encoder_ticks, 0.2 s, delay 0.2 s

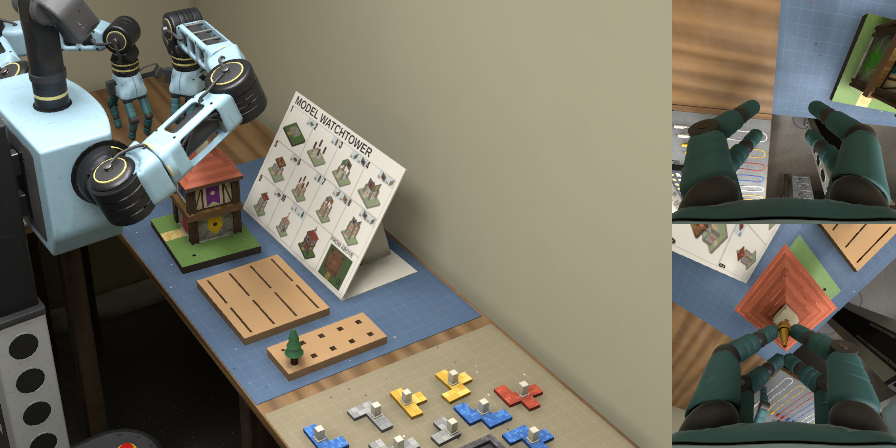R joints 111 -4 -91 82 -69 91 48, 379 112 268, 1 -1 -100, -80 -61 0, 10, tips 18 -12 131, 19 13 131, -19 6 130, -19 -6 130. L joints 120 91 -113 136 -85 95 -42, 329 319 190, 0 0 -100, 5 -100 0, 50, tips 19 33 131, 19 -33 131, -19 -33 131, -19 33 131. Torso joints 692. Base. Camera -499 -1705 1305, 48 69 -54, 82 -57 0
3313,2004,1008,2975,1262,3078,2593,10,18,-12,131,19,13,131,-19,6,130,-19,-6,130,3412,3088,765,3593,1077,3134,1565,50,19,33,131,19,-33,131,-19,-33,131,-19,33,131,692,0,0,2048

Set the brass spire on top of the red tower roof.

3303,2005,1002,2982,1261,3073,2590,0,18,-4,128,19,-2,125,-19,-6,124,-19,6,124,3412,3088,765,3593,1077,3134,1565,50,19,33,132,19,-33,131,-19,-32,131,-19,32,131,692,0,0,2048
